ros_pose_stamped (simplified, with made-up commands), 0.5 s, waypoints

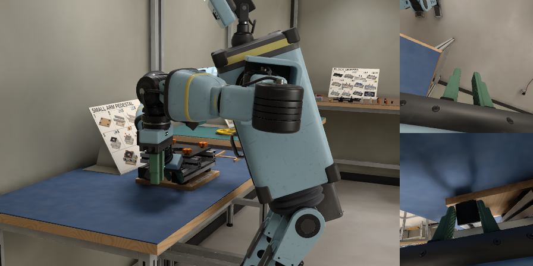R 292 -154 54, -27 -61 -74, 91 -41 1, 39. L 302 417 210, 0 0 -100, 23 97 0, 22. Base. Camera 191 1578 525, 1 -98 -17, -100 -1 1
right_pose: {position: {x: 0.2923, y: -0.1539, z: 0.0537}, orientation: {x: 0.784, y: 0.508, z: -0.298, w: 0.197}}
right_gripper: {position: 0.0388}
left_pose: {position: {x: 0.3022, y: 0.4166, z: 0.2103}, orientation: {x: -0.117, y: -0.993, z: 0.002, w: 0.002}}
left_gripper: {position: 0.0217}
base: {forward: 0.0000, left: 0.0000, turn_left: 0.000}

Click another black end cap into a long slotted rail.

right_pose: {position: {x: 0.2938, y: -0.1479, z: 0.0545}, orientation: {x: 0.782, y: 0.505, z: -0.305, w: 0.199}}
right_gripper: {position: 0.0288}
left_pose: {position: {x: 0.3016, y: 0.4144, z: 0.2119}, orientation: {x: -0.117, y: -0.993, z: 0.000, w: 0.001}}
base: {forward: -0.0003, left: -0.0008, turn_left: -0.002}
